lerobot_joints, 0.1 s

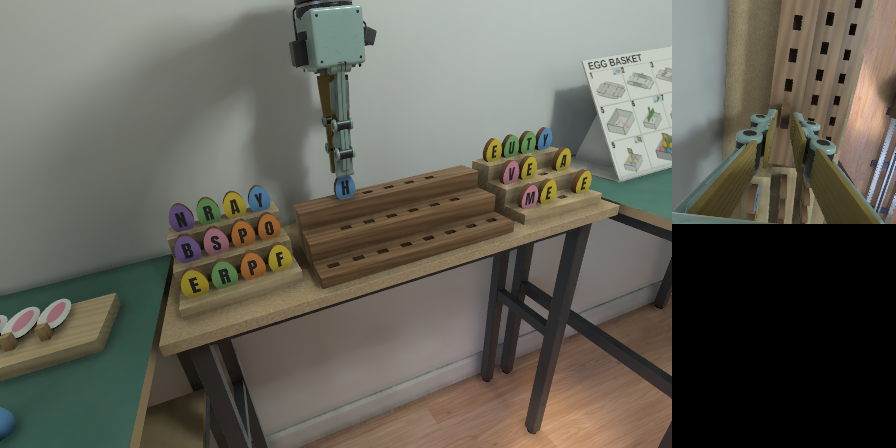R joints -3 50 77 0 52 93, 958 46 966, 0 0 -100, -100 0 0, 21. Torso joints 143. Base. Camera 370 234 1144, 86 -24 -44, -32 -94 -11
{"j1.pos": -2.9, "j2.pos": 49.9, "j3.pos": 77.4, "j4.pos": 0.0, "j5.pos": 52.4, "j6.pos": 93.1, "grip.pos": 12, "t1.pos": 142.7, "forward.pos": 0.0, "left.pos": 0.0, "turn_left.pos": 0.0}

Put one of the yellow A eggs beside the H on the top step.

{"j1.pos": -4.2, "j2.pos": 49.1, "j3.pos": 75.5, "j4.pos": 0.0, "j5.pos": 55.2, "j6.pos": 94.0, "grip.pos": 12, "t1.pos": 142.8, "forward.pos": 0.1, "left.pos": 0.1, "turn_left.pos": 0.0}
